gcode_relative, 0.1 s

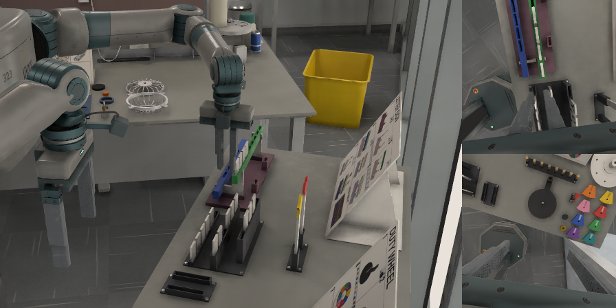R 362 -381 333, 0 0 -100, 0 -100 0, 128. L 556 209 157, 0 1 -100, 99 -16 0, 21. Base. Camera 682 -1197 921, -7 88 -46, 100 9 2

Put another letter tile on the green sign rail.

T2 G91 G1 X-5.2 Y-21.7 Z-7.7
